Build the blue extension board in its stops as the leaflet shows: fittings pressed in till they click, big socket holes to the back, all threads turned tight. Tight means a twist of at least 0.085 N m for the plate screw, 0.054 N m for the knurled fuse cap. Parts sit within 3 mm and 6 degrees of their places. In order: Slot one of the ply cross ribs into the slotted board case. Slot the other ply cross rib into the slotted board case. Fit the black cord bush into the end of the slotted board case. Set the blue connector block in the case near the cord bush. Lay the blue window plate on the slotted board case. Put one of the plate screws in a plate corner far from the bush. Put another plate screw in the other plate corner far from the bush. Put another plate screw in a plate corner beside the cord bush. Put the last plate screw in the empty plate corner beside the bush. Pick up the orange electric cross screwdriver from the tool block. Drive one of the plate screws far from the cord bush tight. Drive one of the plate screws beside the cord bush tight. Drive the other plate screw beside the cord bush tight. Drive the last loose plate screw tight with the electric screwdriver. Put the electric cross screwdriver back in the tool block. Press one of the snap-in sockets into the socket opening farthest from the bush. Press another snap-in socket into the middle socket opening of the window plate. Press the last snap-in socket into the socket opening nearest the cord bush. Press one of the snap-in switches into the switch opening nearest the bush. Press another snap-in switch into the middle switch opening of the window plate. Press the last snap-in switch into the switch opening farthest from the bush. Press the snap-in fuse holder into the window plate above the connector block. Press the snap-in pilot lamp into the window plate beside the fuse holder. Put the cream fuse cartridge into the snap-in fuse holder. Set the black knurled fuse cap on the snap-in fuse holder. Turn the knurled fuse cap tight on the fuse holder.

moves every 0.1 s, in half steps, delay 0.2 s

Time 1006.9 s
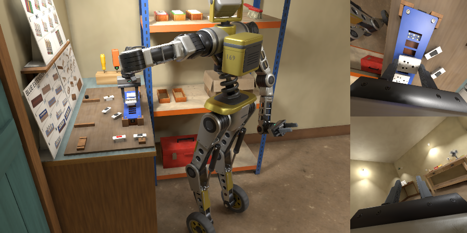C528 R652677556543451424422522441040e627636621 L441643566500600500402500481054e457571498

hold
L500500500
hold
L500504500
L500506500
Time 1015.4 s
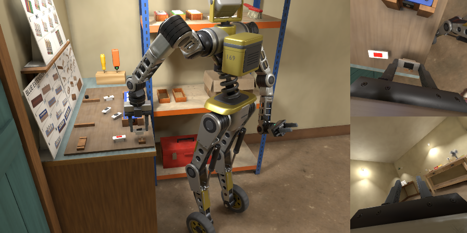C528 R652677556543451424422522441040e627636621 L458648505499600499599501513054e498540479

L488490538500570500500
L488498544500578500500
L487498548500580500500
L484498550502580501500
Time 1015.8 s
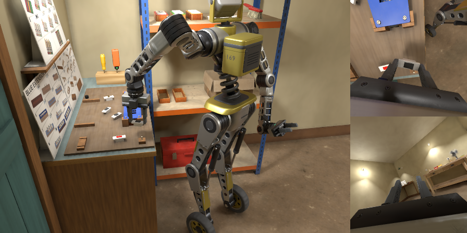C528 R652677556543451424422522441040e627636621 L456643513500600499596500471054e498539479

L485496548502578501500e470518503
L486496550500578500500e465522504
L486496550500580500500e462524507
L486498550500580500500
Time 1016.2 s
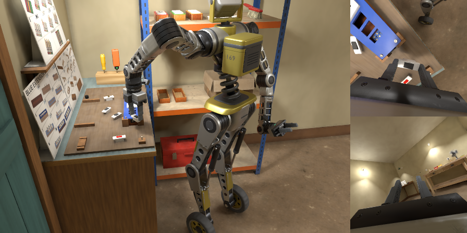C528 R652677556543451424422522441040e627636621 L453642523500600500563500423054e491542480

L487498548501578498500
L487498548500578494500
L487496548499578491500
L489496549499578491500
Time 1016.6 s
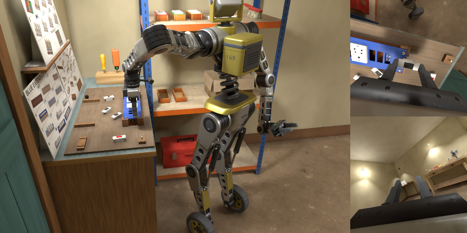C528 R652677556543451424422522441040e627636621 L450642534501600500509500400054e482547482

L489496547499578489500
L488496546497578489500
L487496548497578489500
L487498548499578491500
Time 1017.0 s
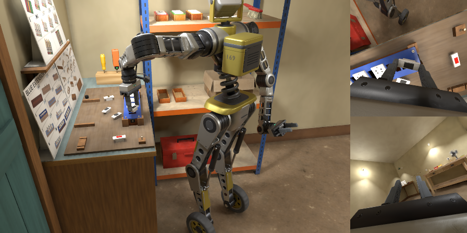C528 R652677556543451424422522441040e627636621 L447641544508600496452500412054e472555486

L488498544499578491500
L489496536499580489500
L491500529499574489500
L492514527498550493500
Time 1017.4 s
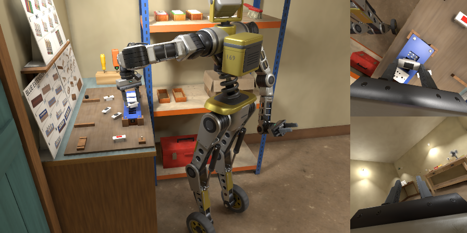C528 R652677556543451424422522441040e627636621 L445640554511599488411505454054e461566494

L492526525499524497500
L495522515
L499512504
L500504500
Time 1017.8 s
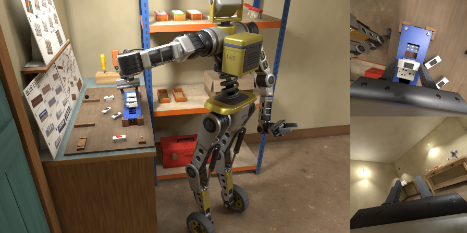C528 R652677556543451424422522441040e627636621 L443644560511598484402509484054e456574500

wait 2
L500502500
L500508500
L500510500
L499508502
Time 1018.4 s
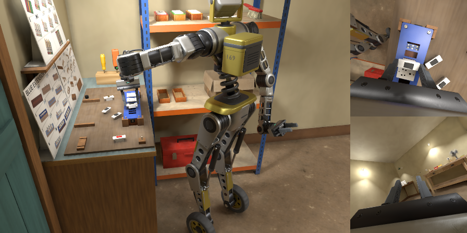C528 R652677556543451424422522441040e627636621 L443645560511598484402508484054e455574501

L499504502502500501500
L497502503
L495500503
L497502501507500504500
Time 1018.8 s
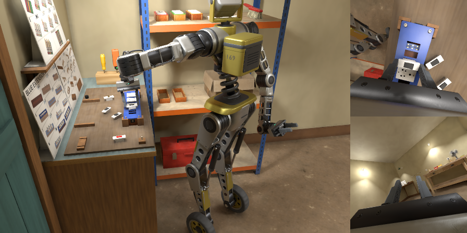C528 R652677556543451424422522441040e627636621 L443646560511598485402508484054e455575501

L500504500515500511500
L500506500519500512500
L500506500519500512500
L501506498514500509500
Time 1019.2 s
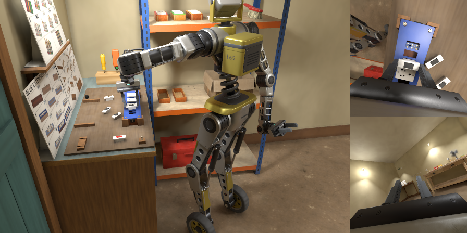C528 R652677556543451424422522441040e627636621 L442647560507599490401506484054e457573499

L501506498508500507500
L503504499
hold
hold
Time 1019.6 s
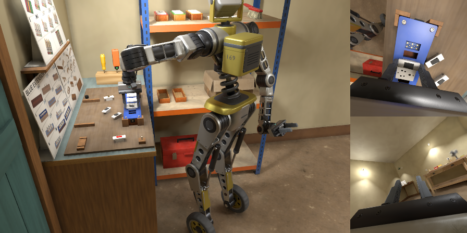C528 R652677556543451424422522441040e627636621 L442648560500600501401500485054e460567495

hold
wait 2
L498502499
hold
hold
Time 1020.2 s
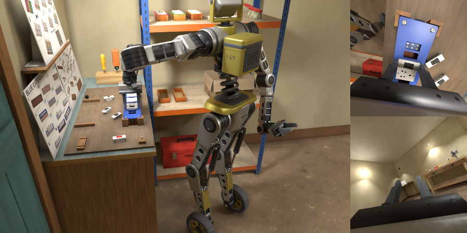C528 R652677556543451424422522441040e627636621 L443648560500600501401500485054e460567495

hold
L500506500
L502514501
L501518498
L501520498
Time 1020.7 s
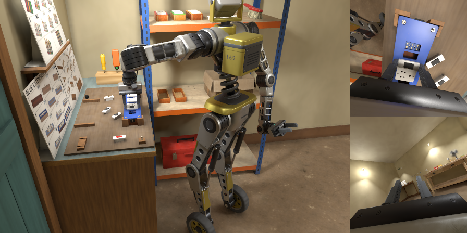C528 R652677556543451424422522441040e627636621 L443650560500600501401500485054e460567495

L501526498
L501528498
L501530498
L501528498501500498500
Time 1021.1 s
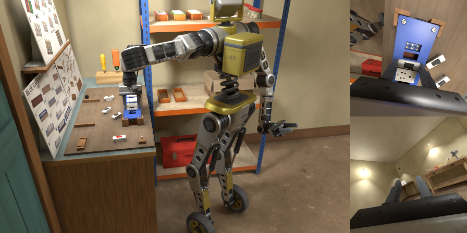C528 R652677556543451424422522441040e627635621 L443650560499600501401499485054e460568495

L501516498
L501504498
L501502498
hold
hold
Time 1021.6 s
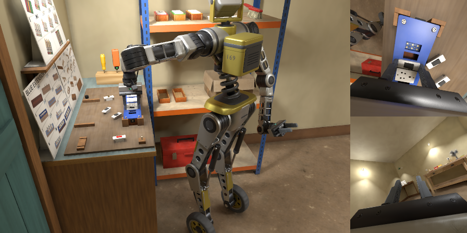C528 R652677556543451424422522441040e627636621 L443650560499600501401499485054e460567495

L501502498501500498511
hold
hold
hold
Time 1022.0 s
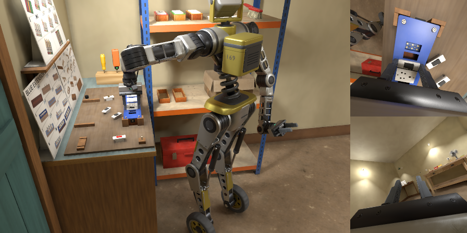C528 R652677556543451424422522441040e627636621 L443650560500600501401500484065e460567495

L500494500
L500484500
L492472500500492500500
L478466495500476500500
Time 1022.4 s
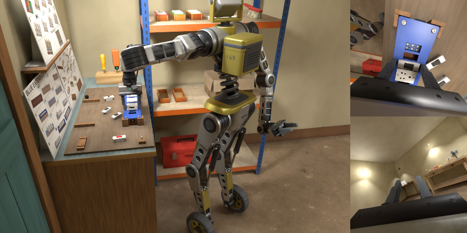C528 R652677556543451424422522441040e627636621 L443649560500600501401500484065e460567495

L463472491500456500500
L450486486498438499500
L442498484498428499507
L442502484500424500500
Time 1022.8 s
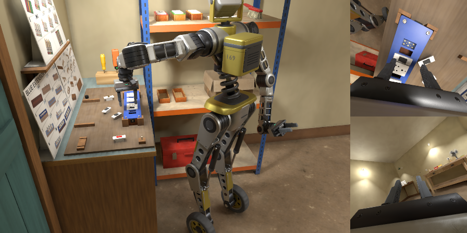C528 R652677556543451424422522441040e627636621 L437643558500600501408500462065e462565494

L448508484500432500500
L458522487498448499500
L473532492498468499500
L489532496500486500500
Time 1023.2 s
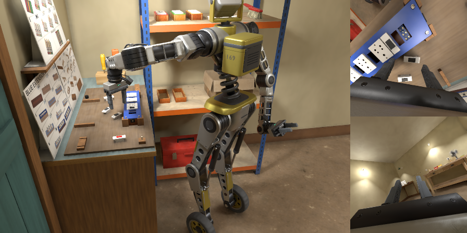C528 R652677556543451424422522441040e627636621 L425645555500600501439500421072e460567495

L498522499
hold
hold
hold
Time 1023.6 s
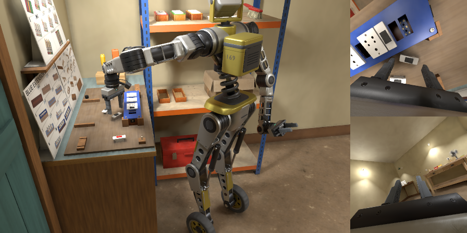C528 R652677556543451424422522441040e627636621 L423650554501600500448500415072e459570497

hold
hold
hold
L499498502
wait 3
L500506500
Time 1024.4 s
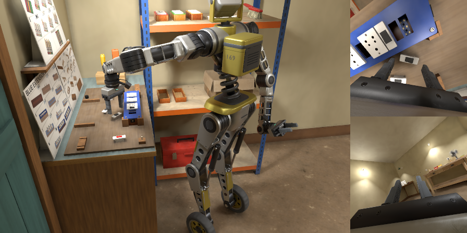C528 R652677556543451424422522441040e627636621 L423650554500600500448500415072e459570497

L500514500
L500518500
L498520499
L500522500
L501520498
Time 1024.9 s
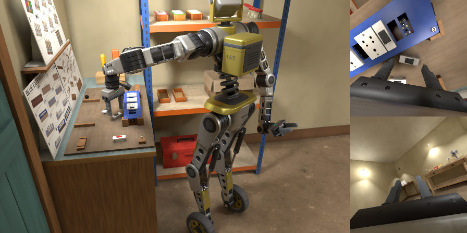C528 R652677556543451424422522441040e627636621 L423652554500600500448500415072e458571497

L500514500
L500506500
L500502500
L500500500500500500460
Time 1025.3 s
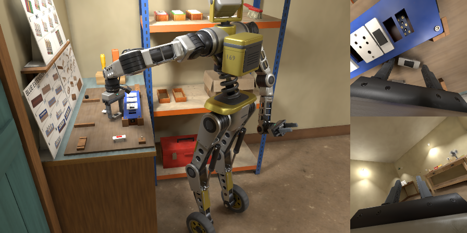C528 R652677556543451424422522441040e627636621 L423656554500600500448500415072e458572498

L500500500500500500460
L500500500500500500460
L500500500500500500490
L500500500500500500490
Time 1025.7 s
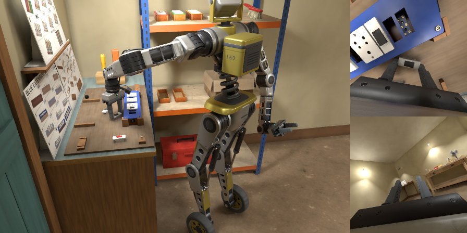C528 R652677556543451424422522441040e627636621 L423656554500600500448500415054e458572498

L500500500500500500490
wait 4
L500486500
L500470500
L500448500
L501436503500502500500
L512442516497516497500
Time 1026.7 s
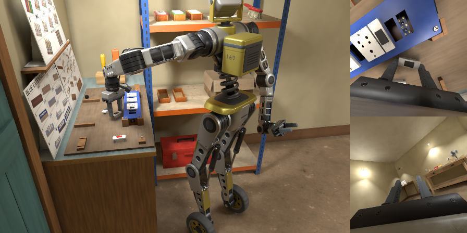C528 R652677556543451424422522441040e627636621 L423653554500600500448500415054e458571497

L523458532495532494500
L535478549493550489500
L544492560492562487500e468542542
L548498567492568485500e464542556
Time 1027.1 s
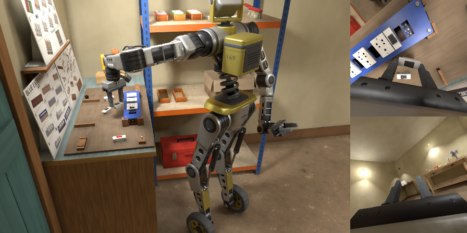C528 R652677556543451424422522441040e627636621 L425642558502600499438500422054e458570497

L547498565492568487500
L540502552492562487500
L529506541493552487500
L518518529496530492500
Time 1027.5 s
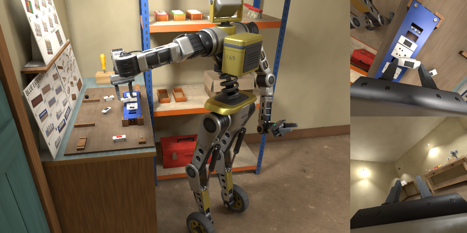C528 R652677556543451424422522441040e627636621 L435640571509599489408504460054e451579508

L513530519499510497500
L508522509
L501508503
hold
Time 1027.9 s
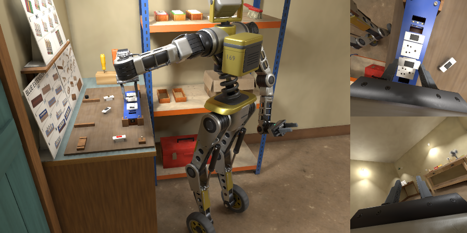C528 R652677556543451424422522441040e627636621 L440644578512598483402509484054e448584517

hold
hold
L500504500
L500510500501498503500
L499510502
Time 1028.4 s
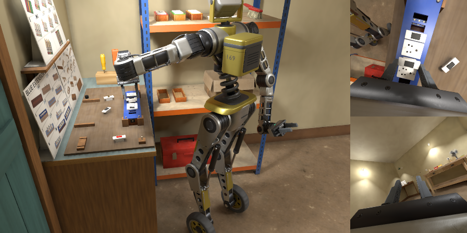C528 R652677556543451424422522441040e627636621 L440645578512598484402509484054e448585517

hold
L497502503
L495502503
L495502503504500501500
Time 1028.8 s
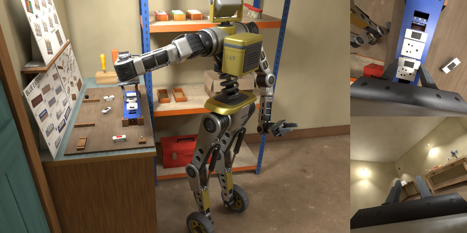C528 R652677556543451424422522441040e627636621 L440646578511598484402508483054e448585517

L498502499510500507500
L498504499517500512500
L500504500519500512500
L501506498517500512500
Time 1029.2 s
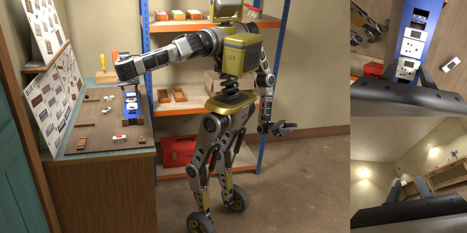C528 R652677556543451424422522441040e627636621 L439647579507599489402506484054e449584515

L501506498512500510500
L501504498507498504500
L500502500
L500502500500500500500
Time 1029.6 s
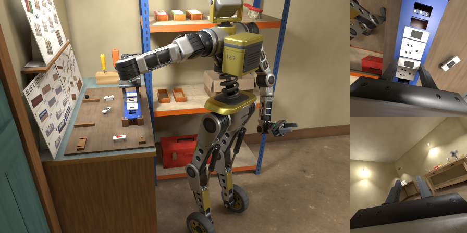C528 R652677556543451424422522441040e627636621 L440648578500600500401500484054e451581509

hold
L500500500
L500502500
L500510500
L500516500
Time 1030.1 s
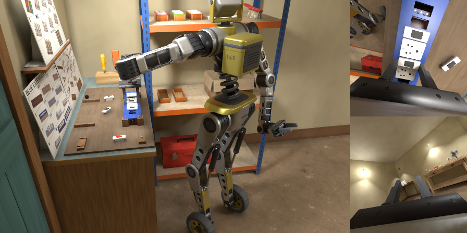C528 R652677556543451424422522441040e627636621 L440648578500600500401500483054e452581508

L501520498
L501528498
L501534498
L501536498
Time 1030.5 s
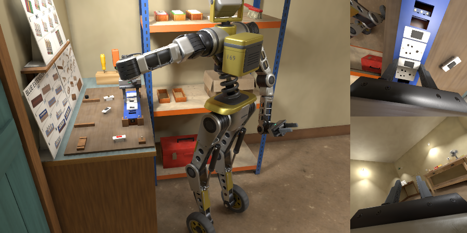C528 R652677556543451424422522441040e627636621 L440649578500600501401500484054e452581508

hold
L501530498
L501518498
L501510498
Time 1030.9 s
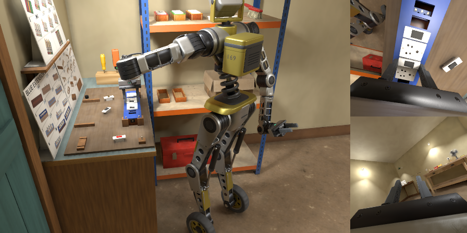C528 R652677556543451424422522441040e627636621 L440649578501600502401502483054e452581508

hold
L500510500
hold
hold
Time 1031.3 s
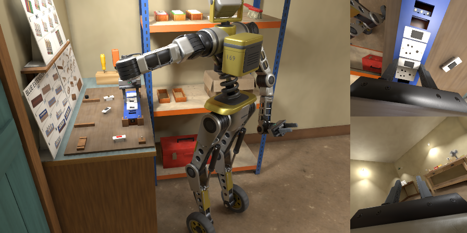C528 R652677556543451424422522441040e627636621 L440649578501600501401501483054e452581508

L500518500
L500526500
L501534498
L501542498
L501544498
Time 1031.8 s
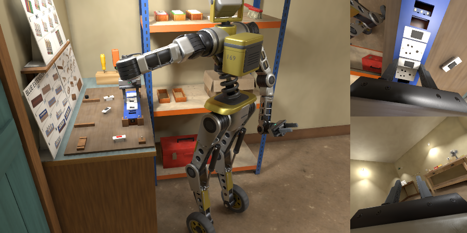C528 R652677556543451424422522441040e627636621 L440649578501600501401501484054e452581508

L501540498
L501526498
L501512498
L501510498
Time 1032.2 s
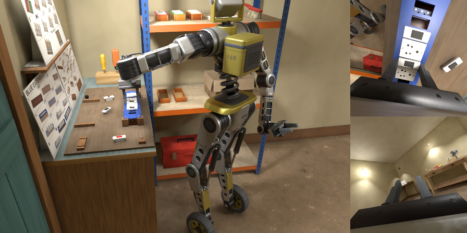C528 R652677556543451424422522441040e627636621 L440649578502600502401502483054e452581508

L500510500
hold
hold
L500506500499500502511
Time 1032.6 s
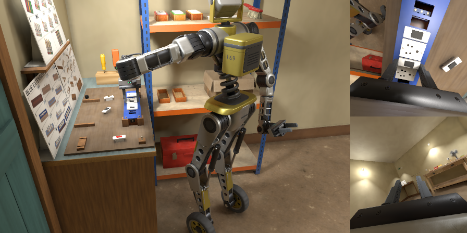C528 R652677556543451424422522441040e627636622 L440649578501600501401501483054e452581508

L500500500
L500490500
L500478500
L500482500
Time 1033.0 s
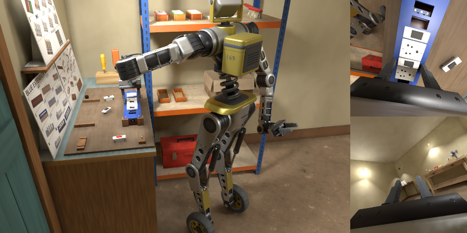C528 R652677556543451424422522441040e627636621 L440649578500600501401501484065e452581508

L501496498500500500467
L501504496
L502504492
L502504494
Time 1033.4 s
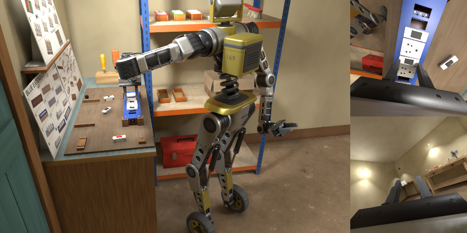C528 R652677556543451424422522441040e627636621 L440646578500600501401500483032e452580507

hold
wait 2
L500502500
L500506500
L500510500
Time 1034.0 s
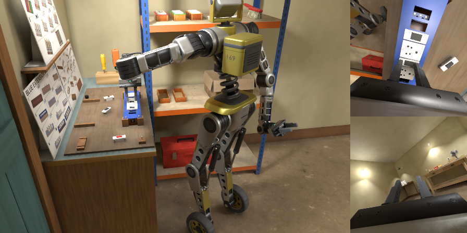C528 R652677556543451424422522441040e627636621 L440647577500600501401500483032e452580507

L500512500
L500510500
L500510500
L500514500
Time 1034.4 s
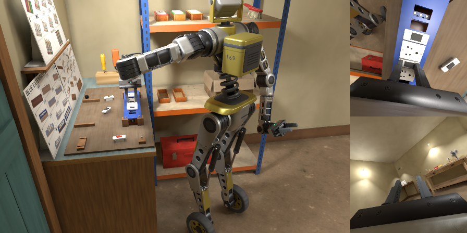C528 R652677556543451424422522441040e627636621 L440649577500600501401500483032e452580507

L500518500498500499500
L500522500
L500526500
L500530500
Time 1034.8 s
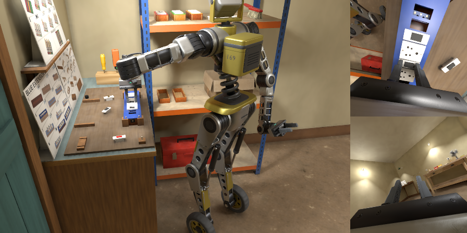C528 R652677556543451424422522441040e627636621 L440649577500600500401500483032e452580507

L500534500
L500536500
hold
L497504501
hold
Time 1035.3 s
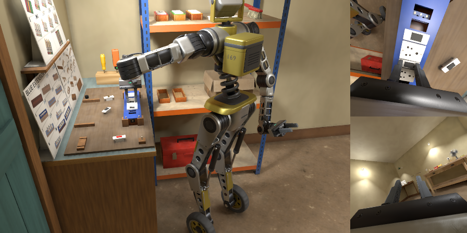C528 R652677556544451424422522441040e627636621 L440649577500600500401500483032e452581507

L497504501
hold
hold
hold
